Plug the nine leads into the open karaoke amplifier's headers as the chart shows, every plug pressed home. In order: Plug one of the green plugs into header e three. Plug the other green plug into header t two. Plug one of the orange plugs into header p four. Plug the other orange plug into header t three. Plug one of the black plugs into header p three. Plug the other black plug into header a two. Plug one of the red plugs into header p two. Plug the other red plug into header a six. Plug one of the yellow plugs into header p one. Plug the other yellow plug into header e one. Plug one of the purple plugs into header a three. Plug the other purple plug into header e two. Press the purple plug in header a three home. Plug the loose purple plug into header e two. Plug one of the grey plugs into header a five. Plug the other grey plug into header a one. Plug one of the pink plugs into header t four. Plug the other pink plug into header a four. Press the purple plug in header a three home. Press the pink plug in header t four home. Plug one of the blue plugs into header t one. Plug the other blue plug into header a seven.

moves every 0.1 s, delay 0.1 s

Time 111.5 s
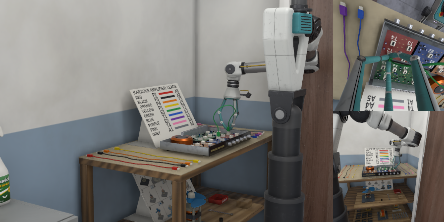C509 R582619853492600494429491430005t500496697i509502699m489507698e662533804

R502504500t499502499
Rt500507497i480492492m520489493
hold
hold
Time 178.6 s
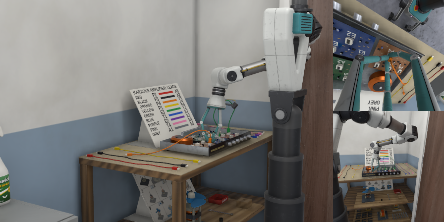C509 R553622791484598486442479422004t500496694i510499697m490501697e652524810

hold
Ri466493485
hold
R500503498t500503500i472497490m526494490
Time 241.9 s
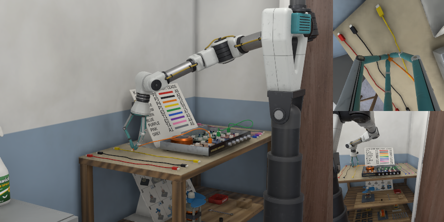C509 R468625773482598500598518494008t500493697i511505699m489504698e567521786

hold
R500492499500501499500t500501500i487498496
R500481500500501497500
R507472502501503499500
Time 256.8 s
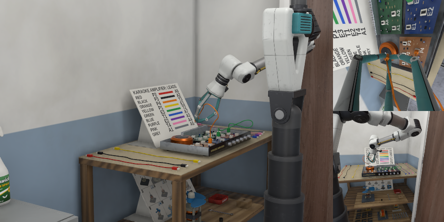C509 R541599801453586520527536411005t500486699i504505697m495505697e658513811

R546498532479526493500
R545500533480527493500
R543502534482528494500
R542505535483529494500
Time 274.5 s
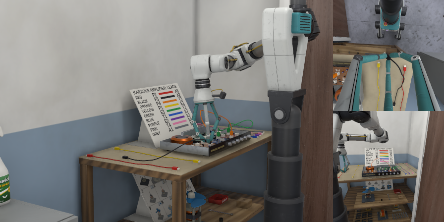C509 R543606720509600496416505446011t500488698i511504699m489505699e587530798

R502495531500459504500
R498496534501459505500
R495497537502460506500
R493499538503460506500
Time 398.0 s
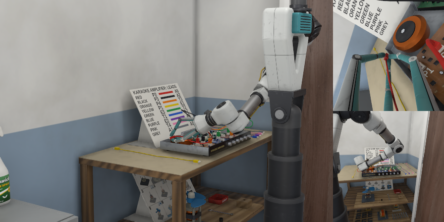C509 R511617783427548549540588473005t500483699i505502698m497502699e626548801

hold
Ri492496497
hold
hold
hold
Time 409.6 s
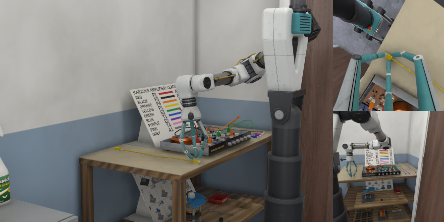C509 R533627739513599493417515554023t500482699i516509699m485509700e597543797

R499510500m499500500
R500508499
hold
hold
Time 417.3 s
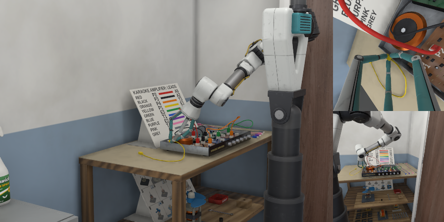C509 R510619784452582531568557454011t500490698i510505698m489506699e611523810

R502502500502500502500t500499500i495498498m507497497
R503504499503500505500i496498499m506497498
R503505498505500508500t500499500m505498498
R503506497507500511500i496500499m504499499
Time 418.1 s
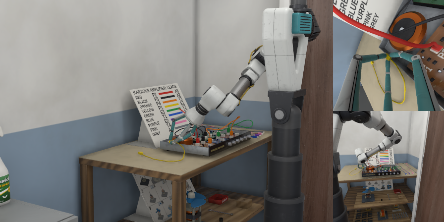C509 R510621784441571539559571461013t500487698i512504698m488504699e615531808

R504508497509500515500i498501500m503501500
R504508496509499514500i499500500m501501500
R504508496508499512500i501500500m500501500
R503506496506499508500t500500499i501500500m499500500
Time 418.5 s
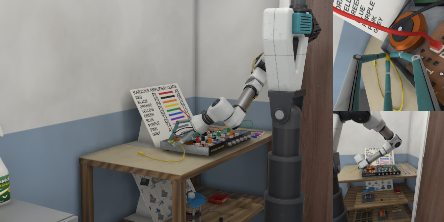C509 R511622784431556546546583469015t500484699i512504699m488504699e617539805

R503504497503500505500
hold
Rt500504499
Rt500505499
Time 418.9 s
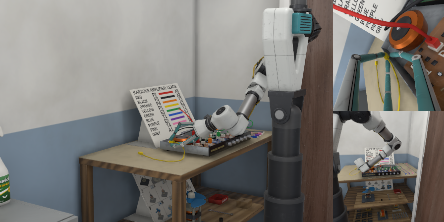C509 R511623783427548548540588474018t500480699i513504699m488504699e618543803

Rt500506499
hold
Rt500507498
Rt500507498
Rt500508498
Rt500500501i496501501m504500501
Rt500499501
Rt500499500m505500500
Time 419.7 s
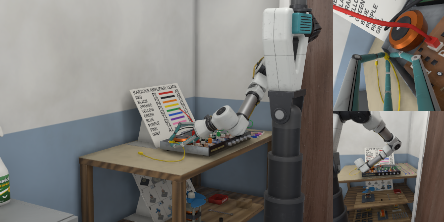C509 R511623783427548549540588474016t500480700i511505699m489505700e618543803

Ri496498500m505498500
Ri496498500m505498500
Rt500501500i496498500m505497500
Rt500503499i497499499m503498498
Rt500508498i492496497m508496496
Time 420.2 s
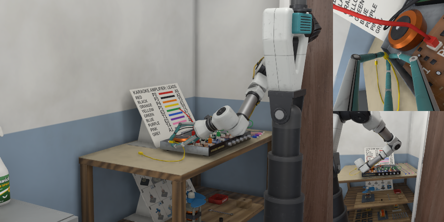C509 R511623783427548548540588474011t500479699i507504700m494503700e618543803

Rt500511496i488493494m512494494
hold
R500499499m512494495
R500497499t500509498
R500494499i489495495
R500492499
R500488499e501492504
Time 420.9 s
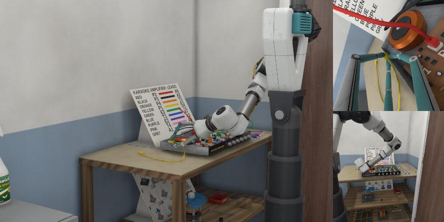C509 R511623783427548548540588473008t500482698i506504699m495504700e618543803

R500485499t500506498i488492494m512492494
R500482499
R501482498t500506498i491494496
R501484498t500508498i491495497m510494496
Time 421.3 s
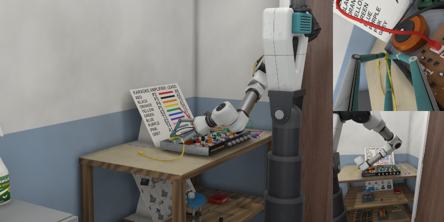C509 R511619783427548548540588473004t500483698i504502698m497502698e618541804

hold
Ri490495496
hold
hold
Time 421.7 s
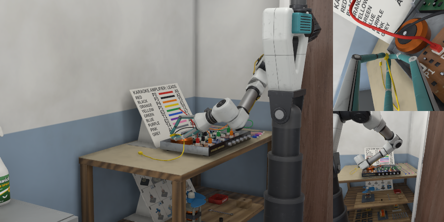C509 R511616783427548548540588473005t500483698i505502698m496502699e619539805

hold
hold
hold
hold
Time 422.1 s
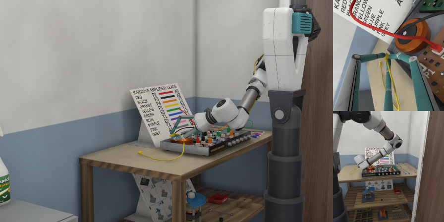C509 R511616783427548548540588473005t500483698i505502698m496502699e619539805

hold
hold
hold
hold
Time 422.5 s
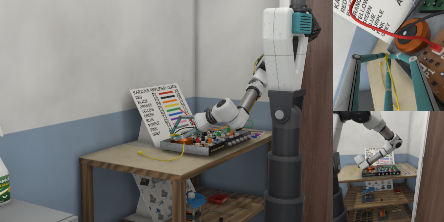C509 R511616783427548548540588473005t500483698i505502698m496502699e619539805

hold
hold
hold
hold
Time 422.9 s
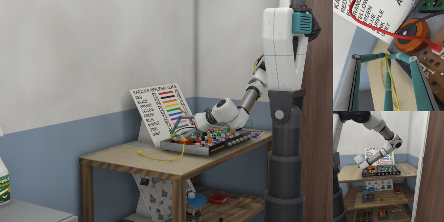C509 R511616783427548548540588473005t500483698i505502698m496502699e619539805

hold
hold
hold
hold
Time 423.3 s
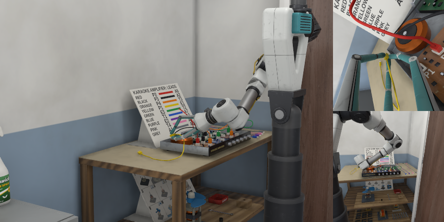C509 R511616783427548548540588473005t500483698i505502698m496502699e619539805

hold
hold
hold
hold
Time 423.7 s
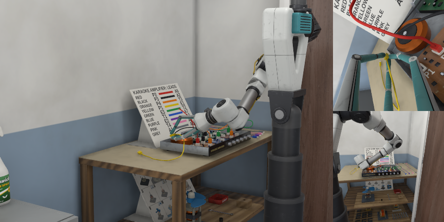C509 R511616783427548548540588473005t500483698i505502698m496502699e619539805

hold
R500492499496501498500t500510497i487493494m514492493
R501486499490503497500t500518494i478488489m523487488
R501481499483506494500t500522492i472485485m528484484
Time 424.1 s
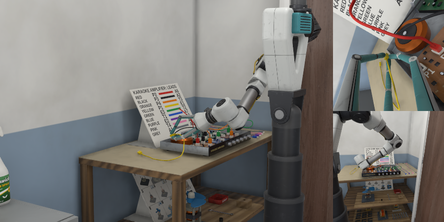C509 R511615783428550548541587471004t500483698i504502698m496502699e619539805

R502481499476509492500i472484485m529483484
R502482498471511489500t500521492
R503483498469514488500
R504485496468516488500e504470511
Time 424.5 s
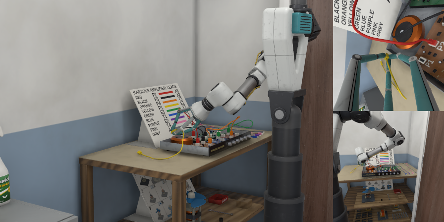C509 R512611783437567539543572446003t500485698i504502698m497502699e622532809

R506488495468519489500e502473509
R507490495469522489500
R509493496471524489500
R510494496473526489500
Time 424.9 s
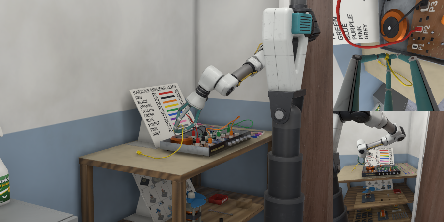C509 R515608781452585524535543417003t500485698i504502698m497502699e623524812

R511496495474528489500
R512498495476529489500
R512499496478531490500
R513501498480532490500
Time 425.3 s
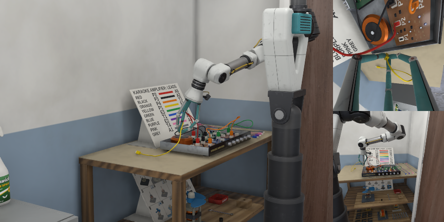C509 R520608779468594510509513401003t500485698i504502698m497502699e622520813

R515503499482533490500
R517506500483534491500
R518509501486534492500e510500501
R518512503489532494500
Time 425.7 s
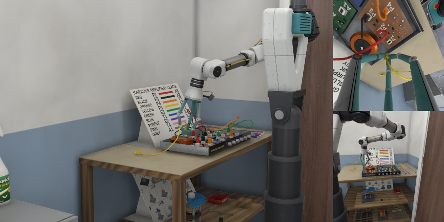C509 R525610778479598499472493404003t500485698i504502698m497502699e623520813

R516515503492527495500
R511518502495519497500
R506519500497511498500
R502514499
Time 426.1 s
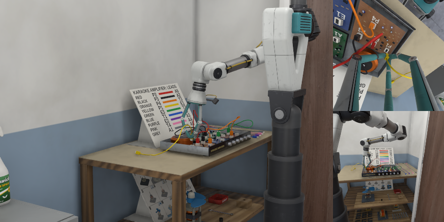C509 R530615779484599496446487417003t500485698i504502698m497502699e626521813

R500507498
hold
hold
hold
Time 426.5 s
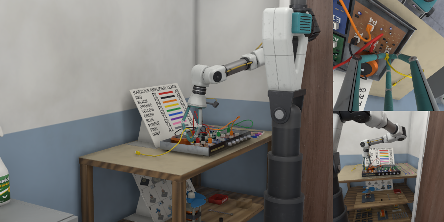C509 R530618779484599495443487419003t500485698i504502698m497502699e625523812

hold
hold
hold
hold
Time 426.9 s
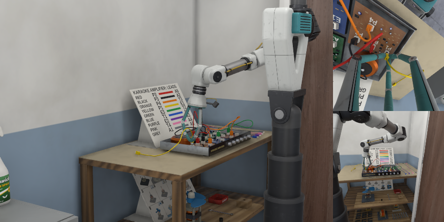C509 R530618779484599495444487419003t500485698i504502698m497502699e625523812

hold
hold
hold
hold
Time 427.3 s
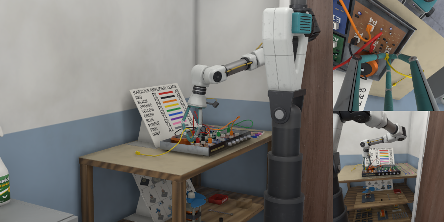C509 R530618779484599495444487418003t500485698i504502698m497502699e625523812

hold
hold
hold
hold
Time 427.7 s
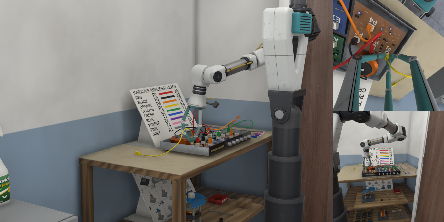C509 R530618779484599495444487418003t500485698i504502698m497502699e625523812

hold
hold
hold
hold
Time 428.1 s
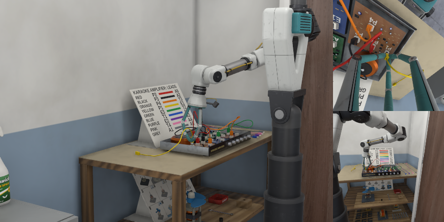C509 R530618779484599495444487418003t500485698i504502698m497502699e625523812

hold
hold
R500500499499502498500t500524490i469483482m531482481
R500501499499503496500t500526489i467481480m534480479
R499502499i466481480
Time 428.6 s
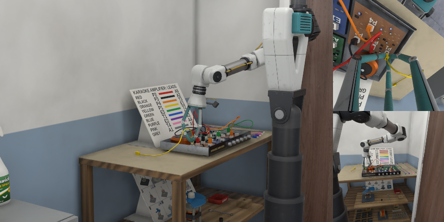C509 R530618779485599495443487419003t500485697i504502698m497502698e625523812

R500503499500502498500
R500504499t500526490
R501505499
R501507499
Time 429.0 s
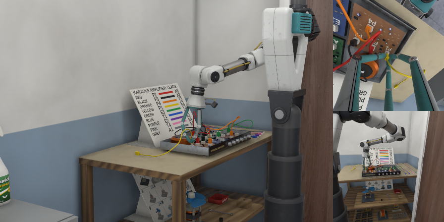C509 R530619779487599495441488420003t500486697i504502698m497502698e623524812

R501508499
R501510499
R501511499
R501511499
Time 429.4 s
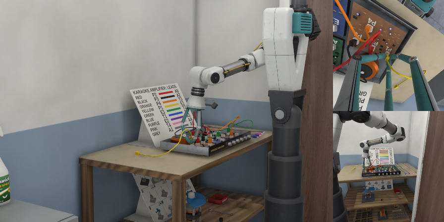C509 R530621780487599495441488420002t500486697i504503698m497503698e623524812

hold
R501506498
hold
hold
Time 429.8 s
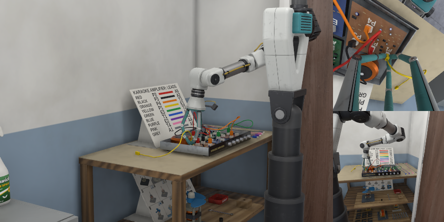C509 R530622780487599495441488420002t500486697i504503698m497503698e623525811

R501503499t500518494i474485486m527483485
R501501499t500515495i477487489m523485488
Rt500511497i485491493m515490492
R501501499t500502501i501500499m499499498
Rt500496502i511506501m488506500
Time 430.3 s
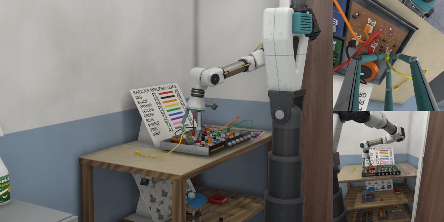C509 R530622780487599495441488420004t500485697i504503698m497503699e623525811

Rt500495502i512506501m487506501
Rt500495502i511505502m487505502
Ri504502501m495502501
hold
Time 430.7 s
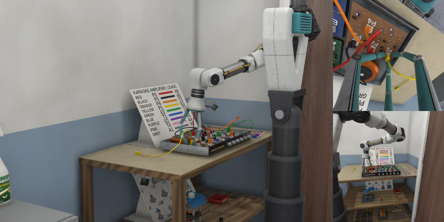C509 R530622780487599495440488421027t500480700i517510700m483510700e623525811

R500498498t500497500i502501500m499501500
R500493498
R500487498t500498499
R500481498t500499499
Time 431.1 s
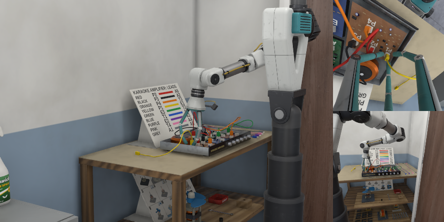C509 R530621779487599495441488420031t500477700i519511700m482511700e623525811

R499477497t500500499
R498473496t500501500
R498470495t500502500
R497467494
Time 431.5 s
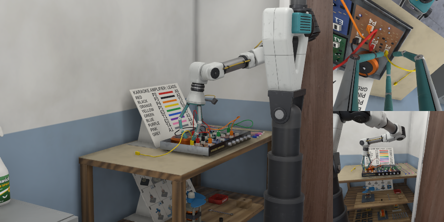C509 R530614779487599495441488420031t500477699i519511700m482511700e624522812

R498467494e499483504
R498475494e499487503
R499485497
hold
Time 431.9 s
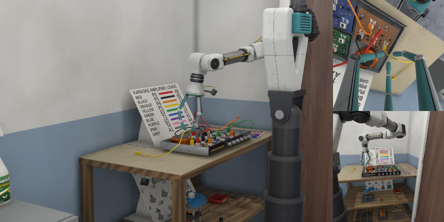C509 R529605778487599495441488420031t500479699i519511700m482511700e623518813

hold
hold
R496481497501497500500t500502500i497499500m502499500
R490466496502493500500t500503499i495497498m505497498
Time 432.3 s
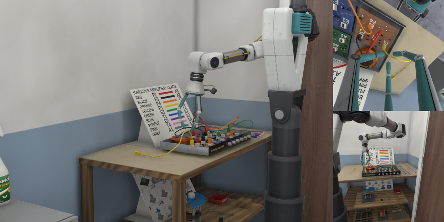C509 R529604777487599495441488420030t500479699i519511700m482511700e623517813

R475463494504482500500t500505499i492495498m508495498
R461475492506472499500t500501500i498499500m501499500
R449491491508464499500t500504499i495497499m504498499
R443502490509462499500t500498501i504502501m496502501
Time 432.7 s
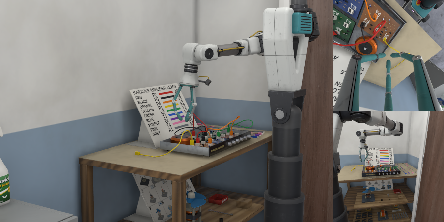C509 R521594776488599497458492409019t500483699i513507699m487507698e616514813

R442509491509461499500i504502501e442498481
R442514492509462499500
R442518494508463499500
R441521496508464498500
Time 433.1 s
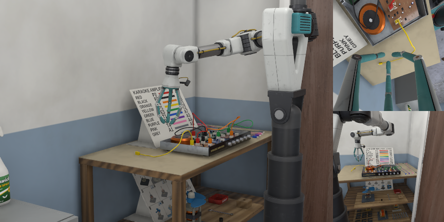C509 R502598775491600501500501400025t500481699i516509700m484509699e596513807

R442523498508464498500
R442524499508464498500
R445528503507466498500
R450532507506470498500
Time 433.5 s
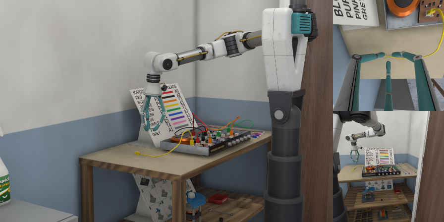C509 R483606775493600506540508409025t500481699i516509700m484509699e577515797

R465537508504478498500
R479539505503487499500
R492534502
R498526500e497513490
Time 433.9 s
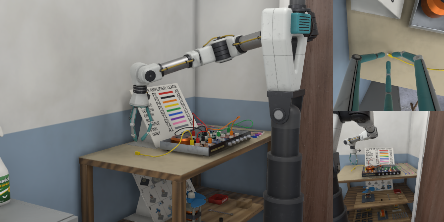C509 R471618778494600508561510421025t500481699i516509700m484509699e565520784

R501515500e499506496
hold
hold
R500499499
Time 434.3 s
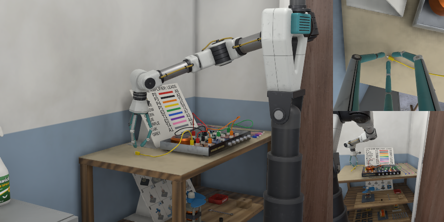C509 R471623778494599509561511422025t500481699i516509700m484509699e564523782

hold
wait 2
R500505491501498502500i499500500
R500511485503497504500t500505499i494497498m505497499
R500515484t500501500i499500500m501500500
